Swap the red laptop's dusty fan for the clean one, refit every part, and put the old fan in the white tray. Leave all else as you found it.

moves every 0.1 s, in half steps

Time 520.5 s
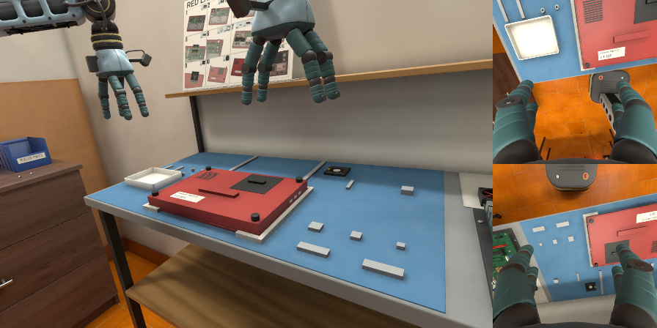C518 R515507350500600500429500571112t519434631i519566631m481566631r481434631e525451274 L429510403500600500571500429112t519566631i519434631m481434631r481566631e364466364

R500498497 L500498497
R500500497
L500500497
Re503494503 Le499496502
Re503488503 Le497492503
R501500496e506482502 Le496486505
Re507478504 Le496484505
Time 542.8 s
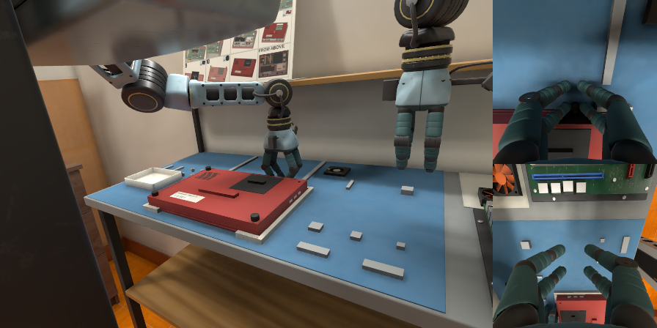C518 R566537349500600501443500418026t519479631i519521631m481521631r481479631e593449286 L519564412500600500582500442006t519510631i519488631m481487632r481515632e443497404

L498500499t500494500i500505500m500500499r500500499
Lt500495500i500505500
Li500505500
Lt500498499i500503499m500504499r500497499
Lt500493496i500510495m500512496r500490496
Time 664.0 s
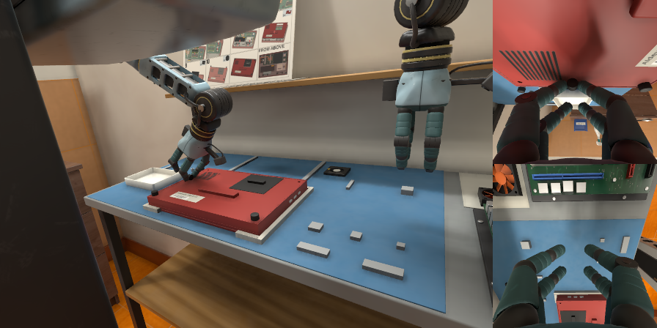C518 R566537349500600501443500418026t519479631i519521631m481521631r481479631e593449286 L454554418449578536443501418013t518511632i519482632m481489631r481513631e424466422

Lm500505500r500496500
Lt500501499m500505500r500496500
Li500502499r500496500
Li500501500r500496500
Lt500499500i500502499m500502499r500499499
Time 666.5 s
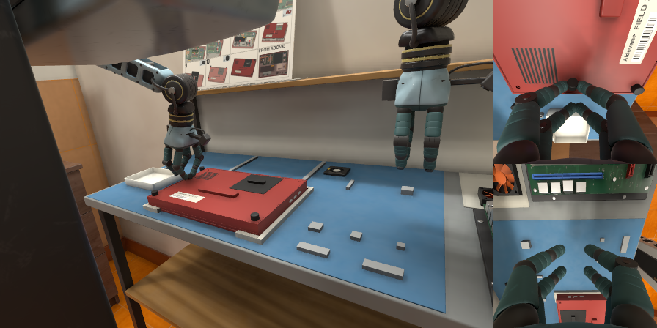C518 R565537349500600501443500418026t519479631i519521631m481521631r481479631e593449286 L452554417485598509443499418010t518510630i519484631m481496631r481507630e396459415

L499508502482500472500t500489495i500519492m500518490r500482491
L499508502486500479500t500491496i500516493m500515491r500485492
Lt500495498i500510496m500510495r500491496
L498504499t500496499i500508497m500508496r500493497
L498504499
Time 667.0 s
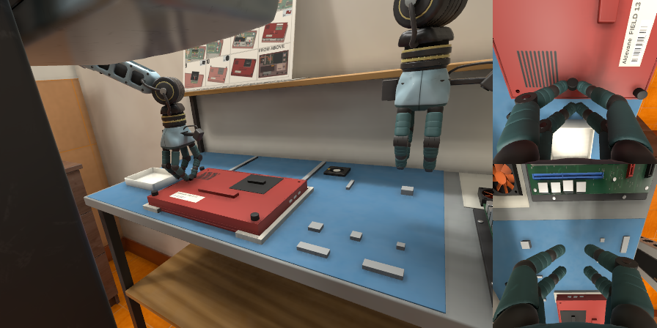C518 R565537349500600500443500418026t519479631i519521631m481521631r481479631e593449286 L453556417499600500443500418010t518510630i519483631m481496631r481508631e389459411

hold
hold
L500502497
hold
hold
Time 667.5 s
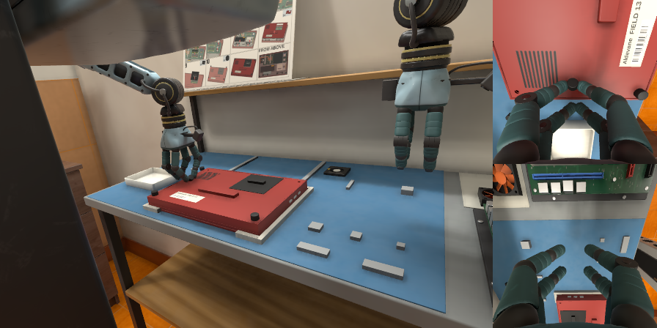C518 R565537349500600501443500418026t519479631i519521631m481521631r481479631e593449286 L452556417500600500443500418011t518510631i519483631m481496631r481508631e389459411

Lt500496498i500507498m500507497r500493497
Lt500499499i500502499m500502499r500498499
L498500499t500501500i500499500m500499500r500501500
Lt500503500i500497500m500497500r500503500
Lt500505500i500495500m500495500r500505500
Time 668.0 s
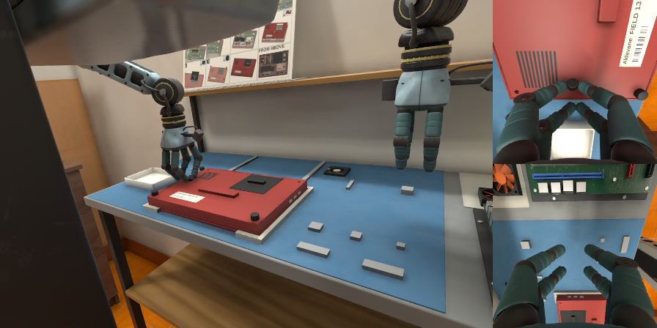C518 R565537349500600500443500418026t519479631i519521631m481521631r481479631e593449286 L452556417500600500443500418013t518511631i519482631m481494631r481509631e389459411

Lt500511500i500489500m500485500r500512500
Lt500509500i500493500m500486500
Lt500505500i500499500
Li500504500m500495500
hold
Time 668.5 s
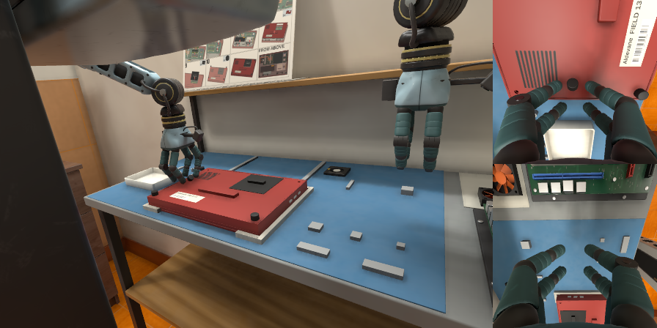C518 R565537349500600500443500418026t519479631i519521631m481521631r481479631e593449286 L452556417499600500443500418030t518522631i519476631m481480631r481521631e389459411

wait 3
L500498497
hold
L500496497503500505500
L501492498507500511500
L503490497515500520500
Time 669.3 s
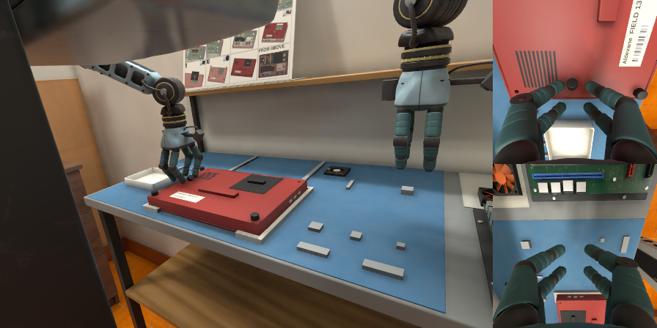C518 R565537349500600500443500418026t519479631i519521631m481521631r481479631e593449286 L452556417497600502442500418027t518522631i519478631m481479631r481521631e390459412

L505488497518500528500
L508488494525500536500
L508490494528500538500e588510541
L508492494530500540500
L509492495531500541500
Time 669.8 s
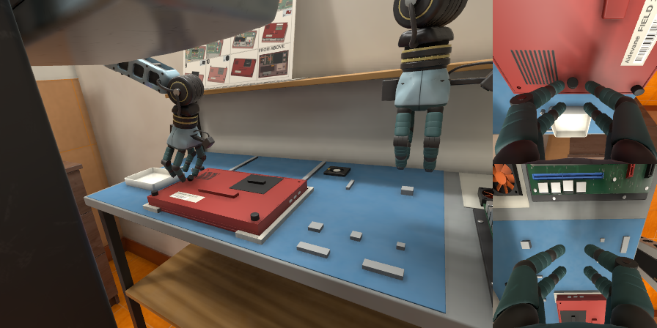C518 R565537349500600500443500418026t519479631i519521631m481521631r481479631e593449286 L453554417474595517443500418027t518522631i519478631m481479631r481521631e403461418

L509492495530500542500
L511494493530500542500
L509496492530500542500
L509498492528500541500
L509498492527500537500
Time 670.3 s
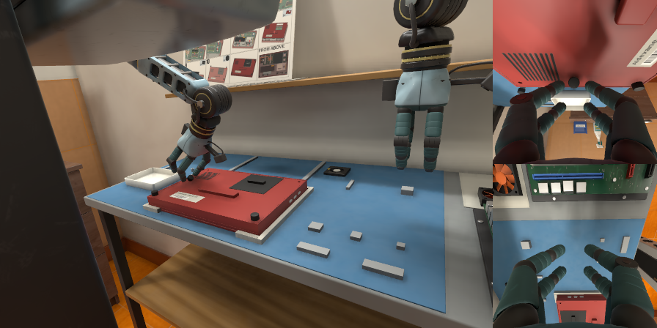C518 R565537349500600500443500418026t519479631i519521631m481521631r481479631e593449286 L454553416451580534443500418027t518522631i519478631m481479631r481521631e425466422

L508500494523500532500
L507500495518502525500
L504502495513502519500
L501502496508500512500
hold
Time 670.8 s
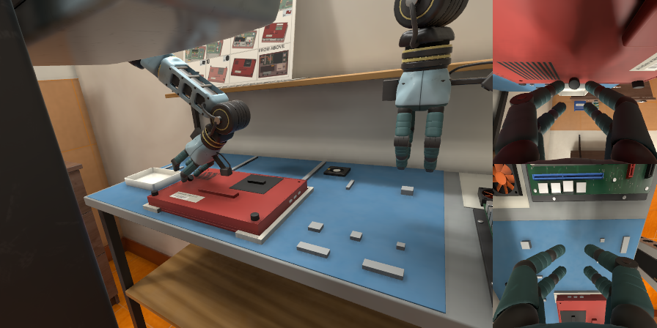C518 R566537349500600501443500418026t519479631i519521631m481521631r481479631e593449286 L456553416436563544443500418027t518522631i519478631m481479631r481521631e437472420

hold
hold
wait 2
L498502499
L498504499
hold
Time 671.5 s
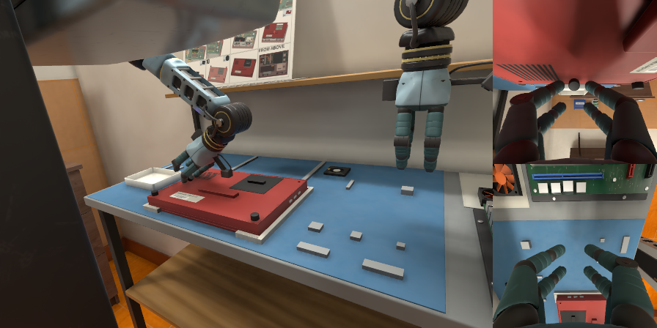C518 R566537349500600501443500418026t519479631i519521631m481521631r481479631e593449286 L456553416435562545443500418027t518522631i519478631m481479631r481521631e438472420

hold
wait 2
Lt500496500i500504500m500505500r500495500
hold
Li500504500m500505500
Lt500496500i500504500m500505500r500495500
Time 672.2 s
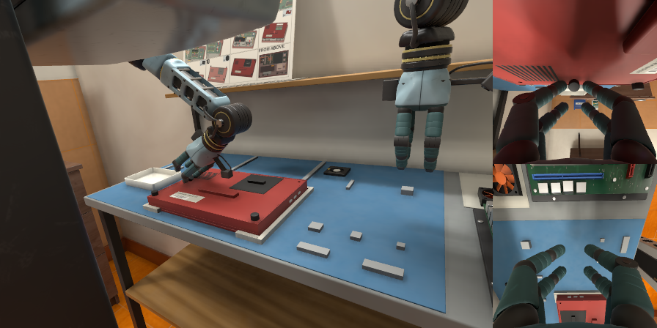C518 R565537349500600501443500418026t519479631i519521631m481521631r481479631e593449286 L456553416435562545443500418020t518518631i519482631m481483631r481517631e438472420

Li500504500m500505500r500496500
Lt500496500i500504500m500505500r500496500
Lt500496500i500504500m500505500r500495500
Lt500498500i500502500m500505500
Lt500502500i500499500m500505500r500495500
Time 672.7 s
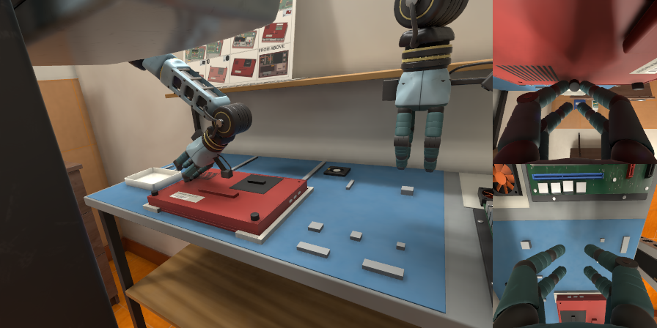C518 R565537349500600501443500418026t519479631i519521631m481521631r481479631e593449286 L456553416435562545443500418013t518514631i519485631m481490631r481512631e438472420

Lm500505500r500495500
Lm500504500r500495500
Lt500499500i500502500m500501500r500499500
Lt500494498i500509497m500508496r500493496
Lt500496501i500505500m500503500r500497500
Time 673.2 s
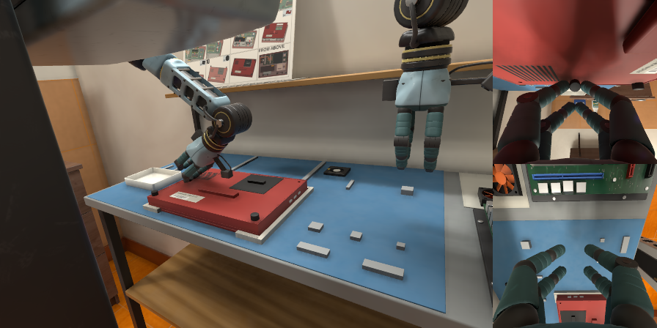C518 R565537349500600501443500418026t519479631i519521631m481521631r481479631e593449286 L456553416435562545443500418013t518515631i519485631m481494631r481507631e438472420

Lt500499500i500503499m500504499r500497499
Lt500495498i500510496m500511495r500490496
L500500500t500490495i500517492m500518490r500483491
Lt500488494i500519491m500519488r500480489
Lt500488495m500520489r500480489
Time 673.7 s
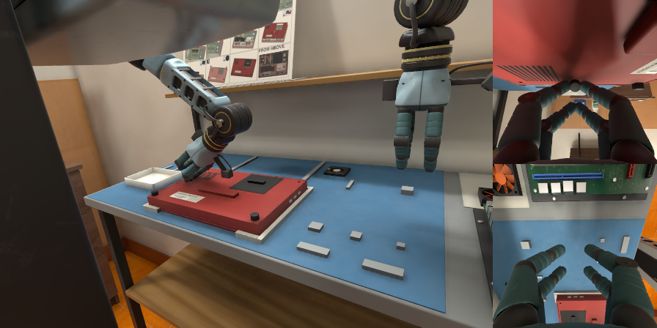C518 R565537349500600501443500418026t519479631i519521631m481521631r481479631e593449286 L456553416435562545443500418010t518513630i519487631m481495631r481506631e438472420

hold
Li500519491
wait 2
L497494500496500492500
L495490503490500484500
L490486512480496471500
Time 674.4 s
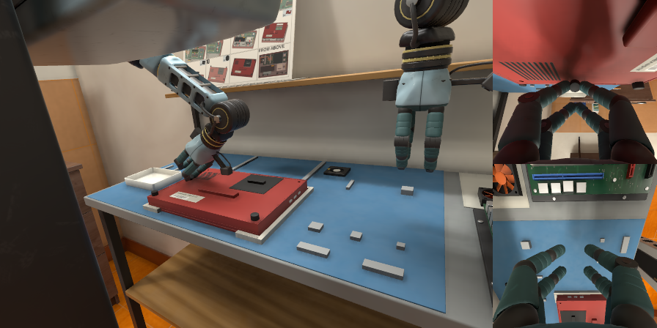C518 R566537349500600501443500418026t519479631i519521631m481521631r481479631e593449286 L456553416439566543443500418010t518513630i519487631m481496631r481506631e436471420

L485488521472494459500
L480490540466492447500
L478494559462490438500
L474496579461488434500
L471500593462486436500
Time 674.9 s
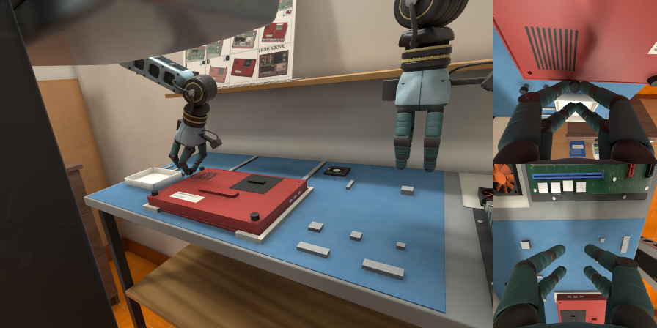C518 R565537349500600501443500418026t519479631i519521631m481521631r481479631e593449286 L452552426467593519449499414010t518513630i519487631m481496631r481506631e409461420

L469502604470484442500
L467504610478484451500
L469504614483484460500
L469506614487486469500
L472506611492488478500
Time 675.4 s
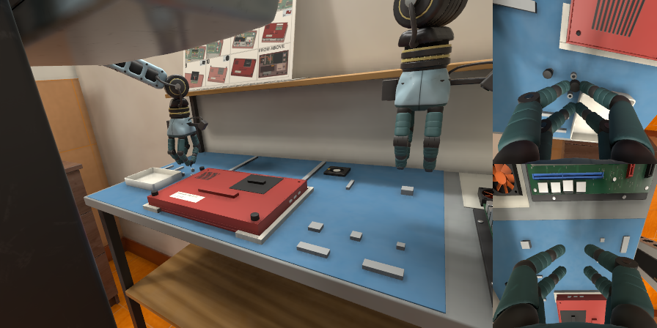C518 R565537349500600501443500418026t519479631i519521631m481521631r481479631e593449286 L447554448496600501458499409010t518513630i519487631m481496631r481506631e393458414

L476508602
L481510580501496493500
L486514555
L492512529501498498500
hold
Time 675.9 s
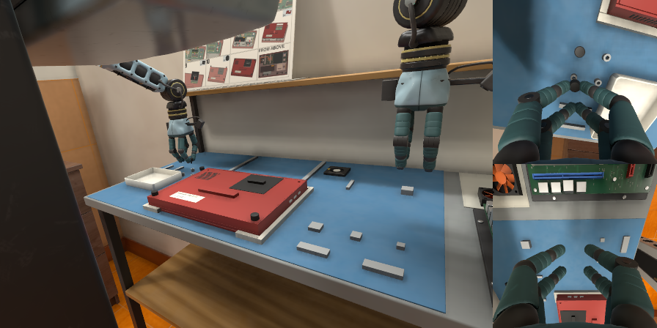C518 R565537350500600500443500418026t519479631i519521631m481521631r481479631e593449286 L444556462500600500461500408010t518513630i519487631m481496631r481506631e397460416

hold
hold
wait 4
L500496497
hold
hold
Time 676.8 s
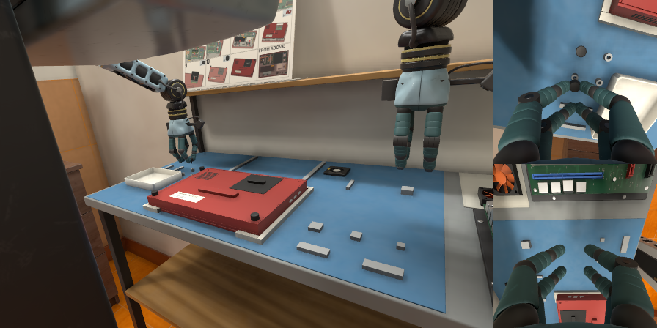C518 R565537349500600500443500418026t519479631i519521631m481521631r481479631e593449286 L444556462500600500461500408010t518513630i519487631m481496631r481506631e397460416

hold
L501510498
L501520498
L500524497
L500522497
L500516497
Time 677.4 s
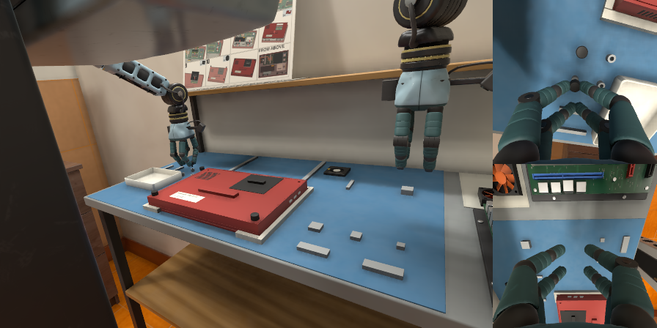C518 R565537350500600500443500418026t519479631i519521631m481521631r481479631e593449286 L444559462500600500461500408010t518513630i519487631m481496631r481506631e399461416

L500514497
hold
hold
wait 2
Lt500495498i500510496m500510495r500490495
L498500499t500501500i500501500m500501500r500501500
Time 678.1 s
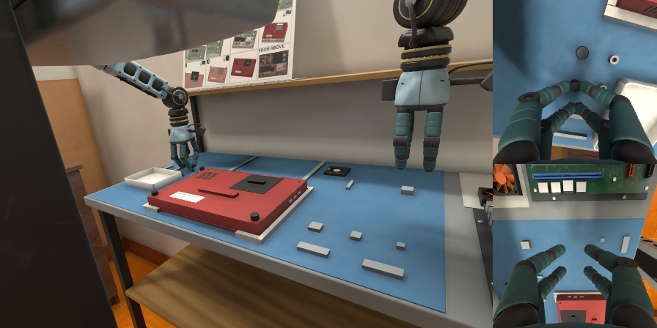C518 R565537349500600500443500418026t519479631i519521631m481521631r481479631e593449286 L444561462500600500461500408011t518513630i519487631m481495631r481507631e400462417

Lt500502500i500498500m500498500r500502500
Lt500504500i500496500m500496500r500504500
Lt500507500i500492500m500487500r500511500
Lt500508501m500487500r500511500
Lt500502501i500497500
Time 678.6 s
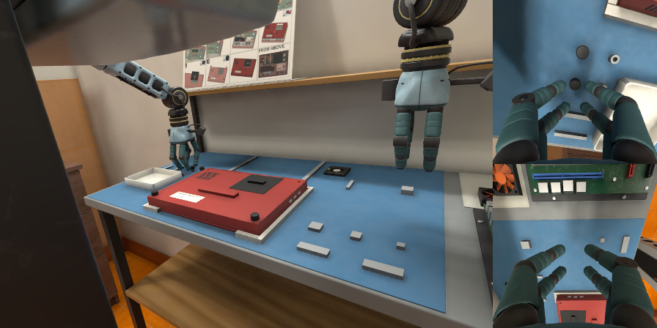C518 R565537349500600500443500418026t519479631i519521631m481521631r481479631e593449286 L444562462500600500461500408027t518522631i519479631m481484631r481517631e400462417

hold
Li500501500
hold
Lm500499500
L500496497
L500490497
L500484497
L501464498
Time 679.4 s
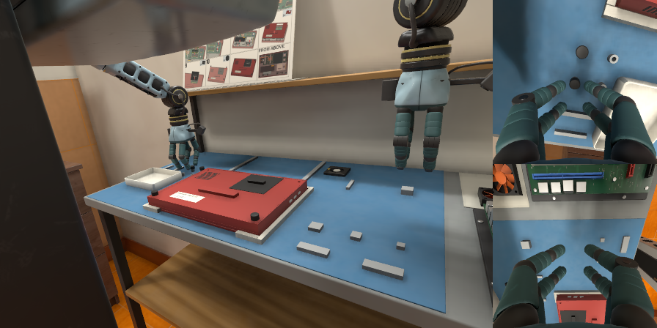C518 R565537350500600500443500418026t519479631i519521631m481521631r481479631e593449286 L444561462500600500461500408024t518520631i519480631m481480631r481520631e399462417

L501438498
L498418477502500504500e466464488
L494408441506502512500
L488420397509502520500
L483444362511502527500
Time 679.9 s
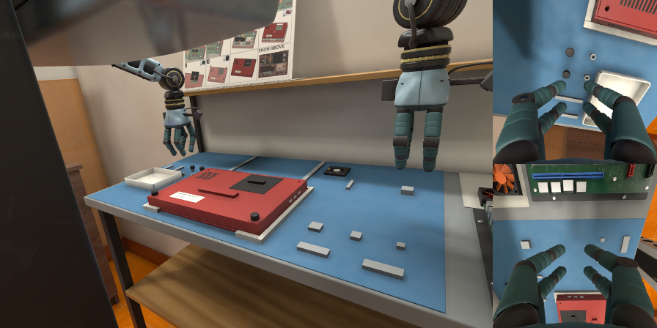C518 R565537350500600500443500418026t519479631i519521631m481521631r481479631e593449286 L444548457497600502460501408024t518520631i519480631m481480631r481520631e391456413

L481468340513502531500
L480484331513502534500
L481494327513502534500
L481502327512502536500
L480508331513502534500e544520531
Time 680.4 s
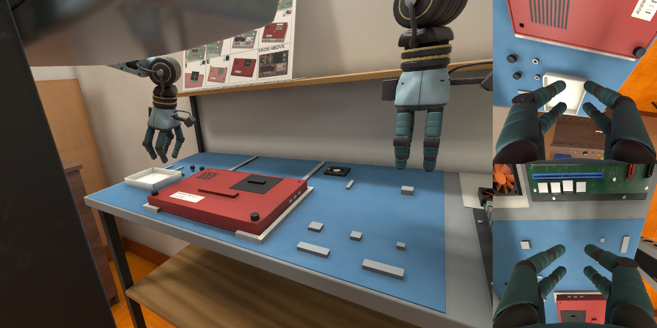C518 R565537349500600500443500418026t519479631i519521631m481521631r481479631e593449286 L439542425476596512459501409024t518520631i519480631m481480631r481520631e385456408

L481512340512502533500e570528544
L484520368510502526500e577532545
L488530410506500518500
L492530450502500510500
L495520478
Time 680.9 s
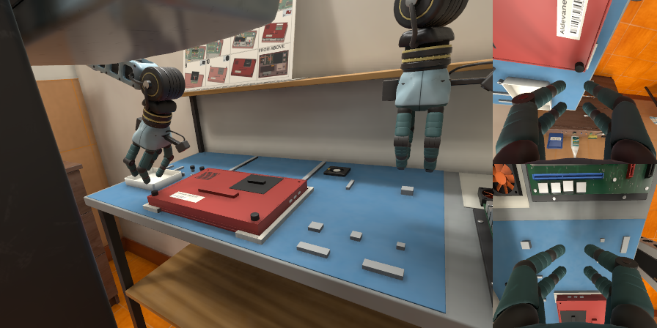C518 R566537349500600500443500418026t519479631i519521631m481521631r481479631e593449286 L436546399458588520458501409024t518520631i519480631m481480631r481520631e398462416

hold
hold
hold
hold
L500516497
L500532497
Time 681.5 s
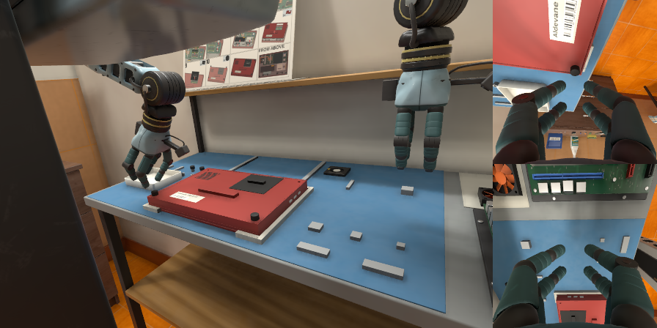C518 R565537349500600501443500418026t519479631i519521631m481521631r481479631e593449286 L436548398457588520458500409024t518520631i519480631m481480631r481520631e399463416

L498538499
L500532500500500500500
L498520499
hold
hold
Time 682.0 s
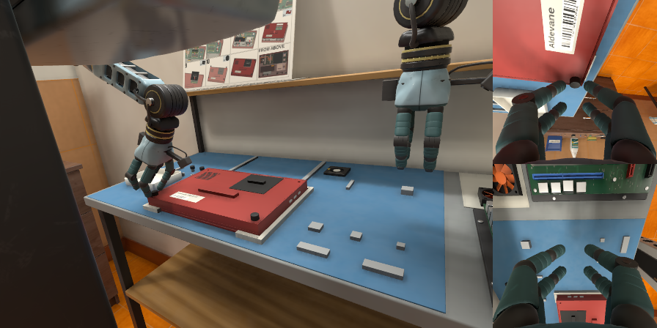C518 R565537349500600500443500418026t519479631i519521631m481521631r481479631e593449286 L436554398457588520458500409024t518520631i519480631m481480631r481520631e401466417

hold
hold
Lt500495500i500505500m500506500r500494500
hold
Lt500495500i500505500m500506500r500494500
Lt500495500i500505500m500506500r500494500
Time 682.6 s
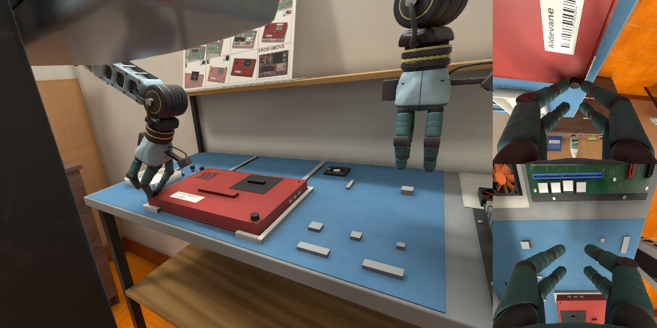C518 R565537349500600500443500418026t519479631i519521631m481521631r481479631e593449286 L436554398457588520458500409014t518515631i519484631m481486631r481514631e401466417

Lt500495500i500505500m500506500r500494500
Lt500499500i500501500m500506500r500494500
Lm500506500r500494500
Li500500499m500506499r500494499
Lt500493498i500510497m500506497r500494497
Lt500488495i500517493m500512493r500488493
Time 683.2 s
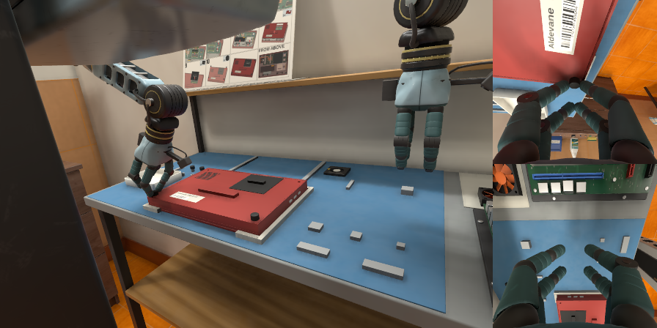C518 R565537349500600500443500418026t519479631i519521631m481521631r481479631e593449286 L436554398457588520458500409012t518513632i519485631m481493631r481507631e401465417

Lt500485494i500522491m500517490r500483490
hold
Lt500486494
hold
Li500521490
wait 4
L500502500
hold
hold
hold
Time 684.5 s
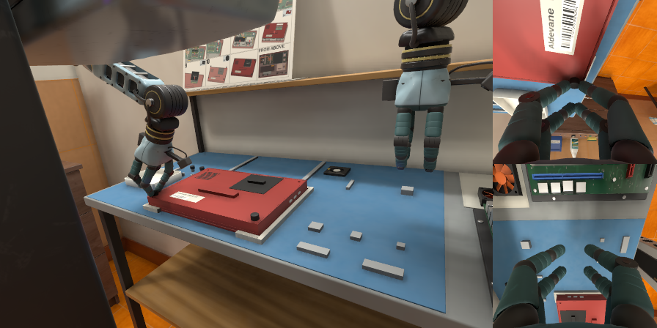C518 R565537349500600501443500418026t519479631i519521631m481521631r481479631e593449286 L436554398457588520458500409009t518512631i519486631m481495630r481505630e401466417

L498498499
hold
L498494499
L500492500
hold
Lt500488495i500518492m500513493r500487493
L498498499t500492497i500512495m500508496r500493496
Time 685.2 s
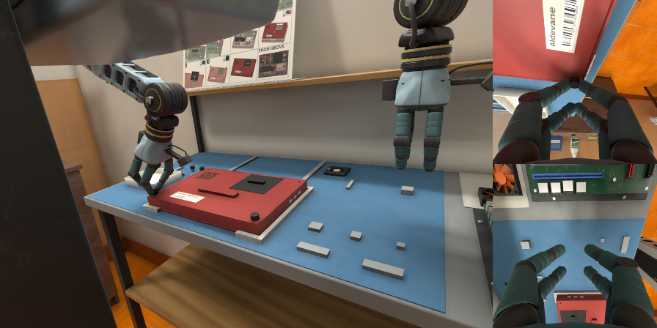C518 R565537349500600501443500418026t519479631i519521631m481521631r481479631e593449286 L436553398457588520458500409009t518512631i519486631m481495630r481505630e401465417

Lt500494498i500510496m500506497r500494497
Lr500494497
hold
L498500499
L498504499
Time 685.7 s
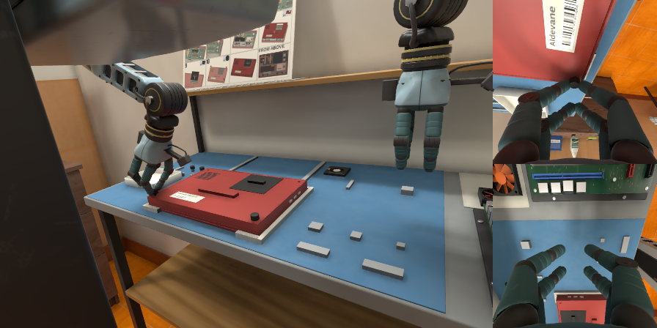C518 R565537349500600501443500418026t519479631i519521631m481521631r481479631e593449286 L436553398457588520458500409010t518512631i519486631m481494630r481506630e401465417

L498506499
hold
hold
hold
Lt500495498i500508497m500505498r500495498
Lt500498499i500503499m500502499r500498499
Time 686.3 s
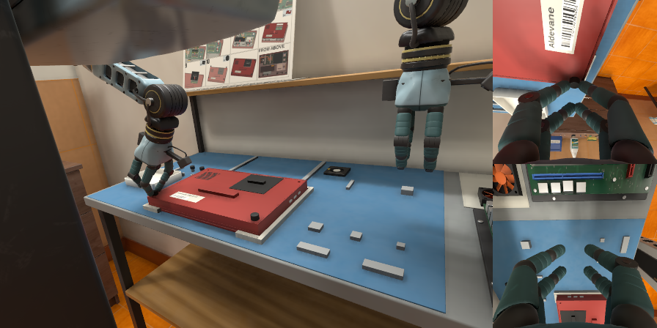C518 R565537349500600501443500418026t519479631i519521631m481521631r481479631e593449286 L436554398457588520458500409011t518513631i519486631m481494630r481506630e401465417

Lt500501500i500499500m500499500r500501500
Lt500503500i500497500m500497500r500503500
Lt500505500i500495500m500495500r500505500
Lt500509499i500491499m500488500r500512500
Lt500506500i500495500m500488501r500511501
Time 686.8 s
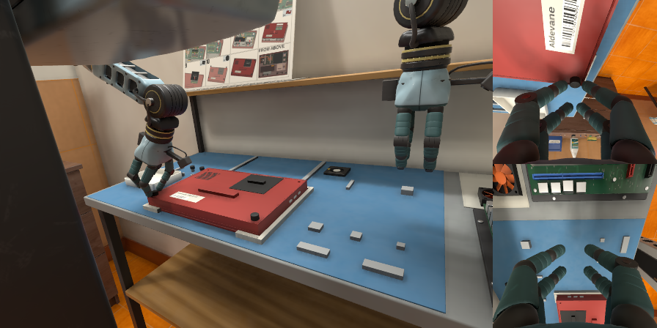C518 R565537349500600500443500418026t519479631i519521631m481521631r481479631e593449286 L436554398457588520458500409019t518517631i519482631m481490630r481510630e401465417

Lt500503500i500498500r500509501
hold
Lt500499500
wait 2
L500496497
L500492497
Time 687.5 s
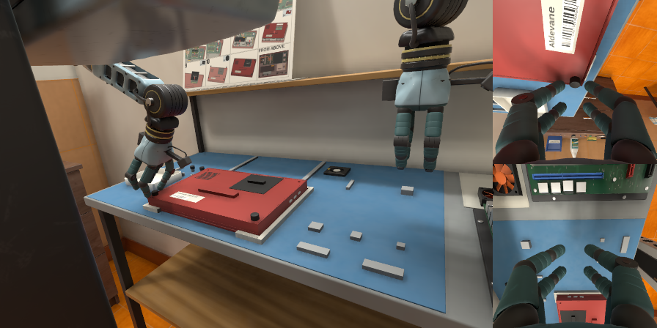C518 R565537349500600500443500418026t519479631i519521631m481521631r481479631e593449286 L436554398457588520458500409026t518521631i519479631m481480631r481521631e401465417

L498488499500500497500
L494486501491504482500e440484472
L489488504482510468500e393470444
L487488507479514457500e368460418
L487490507480514455500e378460409
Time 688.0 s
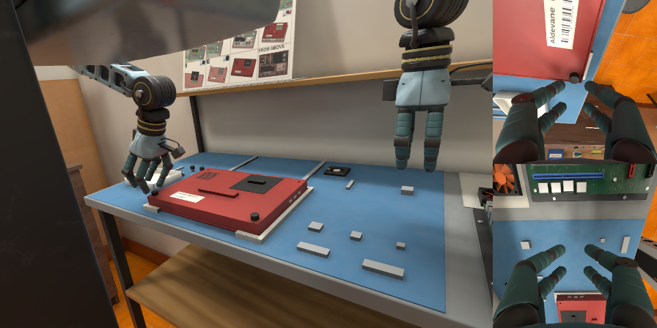C518 R565537349500600500443500418026t519479631i519521631m481521631r481479631e593449286 L435552398470594514454499411026t518521631i519479631m481479631r481521631e388461410

L491492505485510467500e416472429
hold
hold
hold
hold
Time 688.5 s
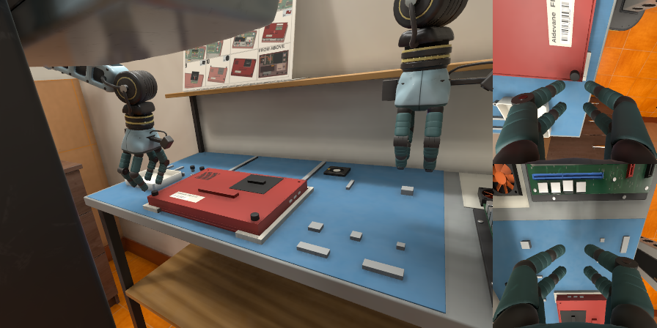C518 R565537349500600500443500418026t519479631i519521631m481521631r481479631e593449286 L434551399484598508450500413026t518521631i519479631m481479631r481521631e377458401

hold
Lt500502501i500498501m500497501r500503501
Lt500513503i500487503m500486503r500513503
Lt500529503i500471503m500471503r500529503
Lt500535500i500462500m500462500r500539500
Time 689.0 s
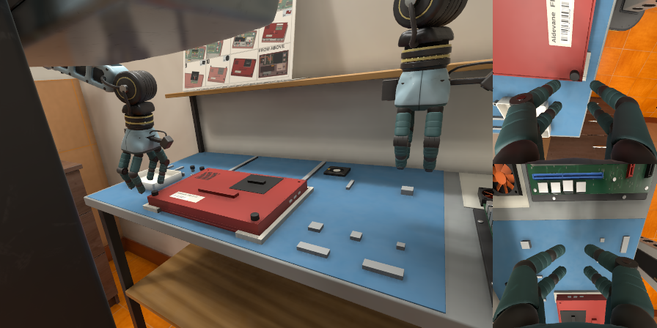C518 R565537349500600501443500418026t519479631i519521631m481521631r481479631e593449286 L434551399484598508450500413051t518535635i519467634m481467634r481532634e377458401

Lt500531497i500467497m500467497r500534497
Lr500521496
hold
hold
hold
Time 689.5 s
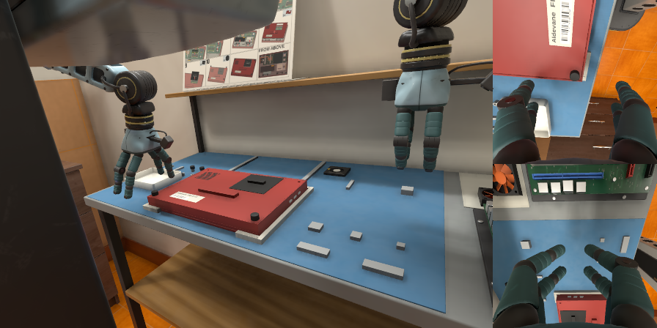C518 R565537349500600500443500418026t519479631i519521631m481521631r481479631e593449286 L434551399484598508450500413112t518565632i519435631m481435631r481566631e377458401

Lt501489500i500511500m500511500r500489500
L498500499502498501500
L500502497503498503500t500490499i500510499m500511499r500489499
L500502497503498503500t500491499i500509499m500509499r500490499
L500502497502498504500t500490499i500510499m500510499r500490499
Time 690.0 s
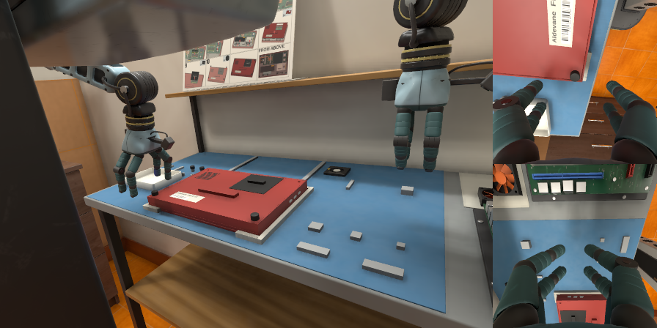C518 R565537349500600500443500418026t519479631i519521631m481521631r481479631e593449286 L434551399483598510451500413085t519550631i519449631m481449631r481551631e378458402

L498502499502496504500t500489494i500511495m500511494r500488494
L498504499t500487487i500512489m500512488r500487488
L500504497502496504500t500484483i500518483m500517483r500483483
Lt500487486i500515485m500514485r500486485
L500502497502498504500t500490490i500511488m500511489r500490489
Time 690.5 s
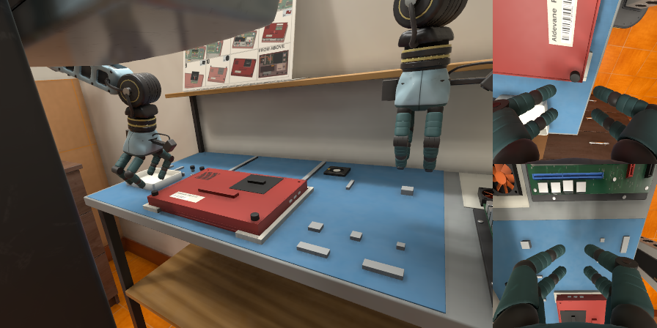C518 R565537349500600500443500418026t519479631i519521631m481521631r481479631e593449286 L434552399480598510453500412041t519528613i519471615m481470614r481529614e380459403

Lt500492495i500508492m500509493r500492493
L498502499503498503500t500501500i500500499m500501500r500500499
L497502497503498503500t500496497i500508496m500508496r500492496
L497502497502496504500t500497499i500503499m500502499r500497499
L500502497t500497499i500502499m500501498
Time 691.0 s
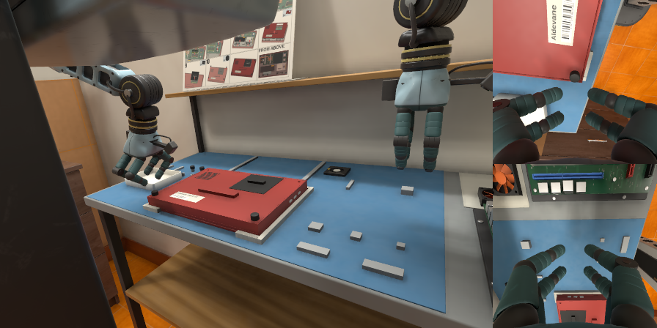C518 R565537349500600500443500418026t519479631i519521631m481521631r481479631e593449286 L434553399478597511455500411027t519522609i519478609m481478609r481522609e381460405

L500502497500498503500t500497498i500505497m500506497r500495497
L500502497502498504500t500499500i500501500m500501500r500499500
L498502499
L498502499503498503500t500501501
L498502499503498503500
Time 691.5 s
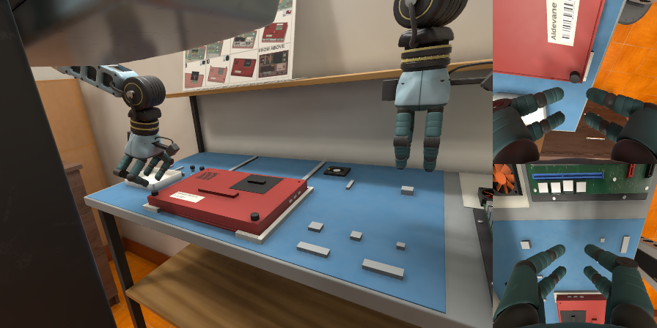C518 R565537349500600500443500418026t519479631i519521631m481521631r481479631e593449286 L434553399476596512456500410025t519521609i519480609m481479609r481520609e383461406

hold
L500502497500496503500
L500502497500496503500
hold
L498500499502498501500
